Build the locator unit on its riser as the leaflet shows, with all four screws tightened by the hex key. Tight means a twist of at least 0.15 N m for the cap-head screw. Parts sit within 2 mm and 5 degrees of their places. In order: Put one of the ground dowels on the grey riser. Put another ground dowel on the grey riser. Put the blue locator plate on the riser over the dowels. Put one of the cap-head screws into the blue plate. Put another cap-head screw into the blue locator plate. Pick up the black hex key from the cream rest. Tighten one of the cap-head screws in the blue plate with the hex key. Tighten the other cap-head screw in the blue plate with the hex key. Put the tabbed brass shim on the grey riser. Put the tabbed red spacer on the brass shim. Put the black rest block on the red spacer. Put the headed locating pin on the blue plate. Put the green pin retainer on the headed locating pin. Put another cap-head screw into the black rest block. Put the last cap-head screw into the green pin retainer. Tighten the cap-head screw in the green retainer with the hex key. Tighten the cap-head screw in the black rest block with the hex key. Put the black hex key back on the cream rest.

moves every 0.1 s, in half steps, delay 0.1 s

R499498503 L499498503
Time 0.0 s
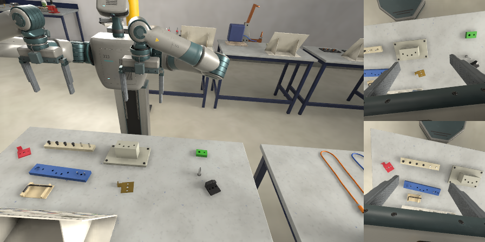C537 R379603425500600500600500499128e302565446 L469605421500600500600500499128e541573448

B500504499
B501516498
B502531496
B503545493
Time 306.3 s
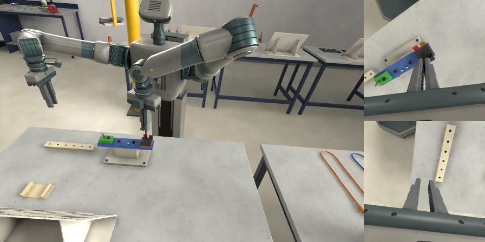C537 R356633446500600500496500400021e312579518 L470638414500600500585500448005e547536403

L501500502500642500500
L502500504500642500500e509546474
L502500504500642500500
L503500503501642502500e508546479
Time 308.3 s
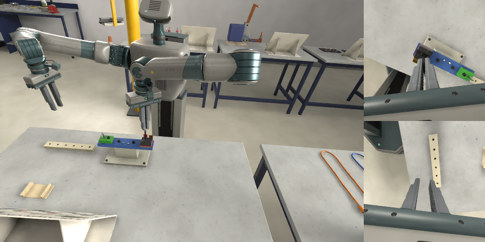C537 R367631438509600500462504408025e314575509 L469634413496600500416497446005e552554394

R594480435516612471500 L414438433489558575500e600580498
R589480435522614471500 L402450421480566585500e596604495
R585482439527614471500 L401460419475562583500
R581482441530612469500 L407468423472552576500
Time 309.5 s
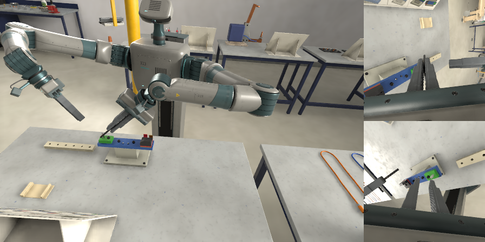C537 R409622407556583499444538574025e326565481 L441620390429571503429429503005e573580393

R592476431563584470500e547480432
R589478433559574474500
R576480443546556480500
R560484457533538486500
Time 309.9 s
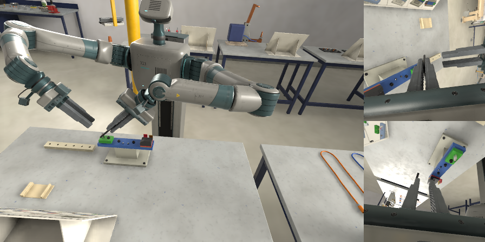C537 R424619395567574498491511599025e333561471 L441620390429570503430429503005e573581393

R535490476518520490500
hold
hold
hold
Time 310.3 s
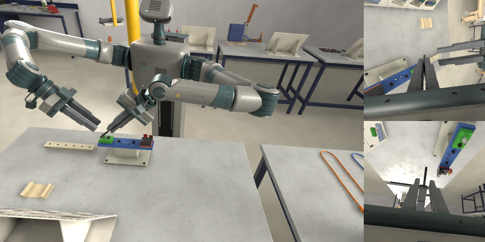C537 R430618391571571498504500600025e338560465 L441620390429570503430429503005e574581393

hold
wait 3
R499498503 L498496505
hold
hold
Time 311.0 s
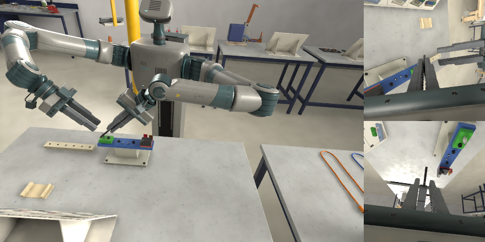C537 R430618391571570497504500600025e337560465 L441620390429570503430429503005e573581393

hold
hold
R512512503
R525524502499500503500
R536534502
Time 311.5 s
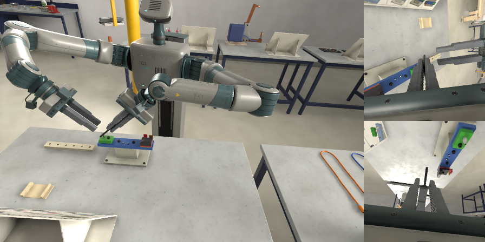C537 R430618391571570497504500600025e337560465 L441620391429570503430429503005e573580393

R538532501
R533528501
R525522502
R514512503
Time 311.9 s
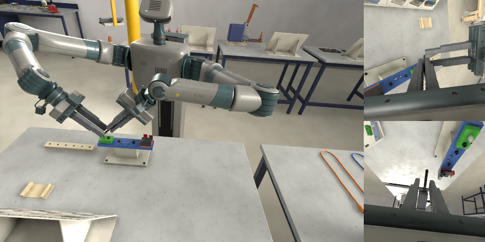C537 R436624390570571497504500600025e340561461 L441620391429570503430429503005e573580393

hold
hold
hold
R501500502500500500475
hold
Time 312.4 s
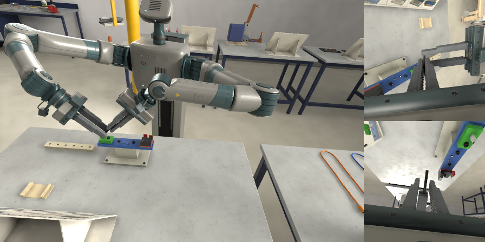C537 R437625391570571497504500600025e340561460 L441620391429570503430429503005e573580393

hold
L500498504
hold
hold
L500498504500500500518
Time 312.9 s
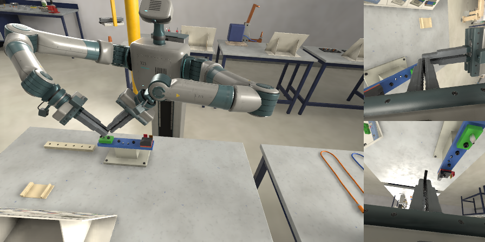C537 R438626391570571498503501600006e340562460 L441620390429570503430429503005e573581393

hold
L500498504
hold
L508490503
L522476501
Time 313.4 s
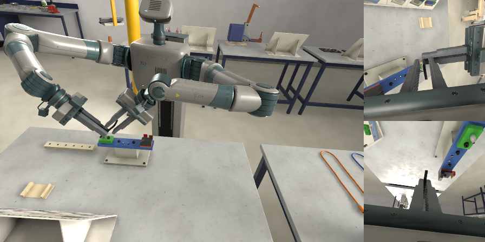C537 R438626390570571497504500600006e341562460 L441620391429570503430429503023e573580393

L546456500499500498500
L572440499499500494500
R493504499495494502500 L599446503498500486500e559470535
R475516493485486506500 L627472506499500472500e566468541
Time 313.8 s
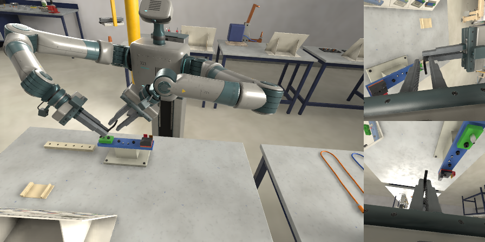C537 R437626390570571497504500600006e341562460 L447615390430571503429430503023e578579395

R454532485471470513500 L646508510498500460500e560468542
R434546479458452518500 L653538512499500448500e548472536
R423554474447436523500 L656556513499500442500
R418558472440424526500 L657564514499500437500
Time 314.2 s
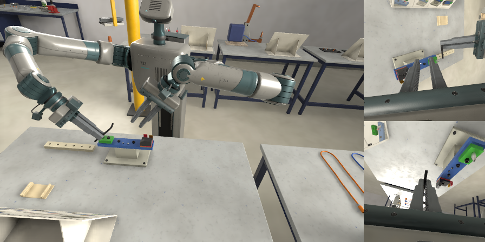C537 R432630388566575497489514598006e339565460 L469613391444583502417444503023e589573402

R421556473438416529500 L657566514499500437500
R423552474439412531500 L657564514497500438500e521490517
R429550477444408531500 L648558514498500444500e523496518
R431548478446406530500 L632552512497500453500e525504517
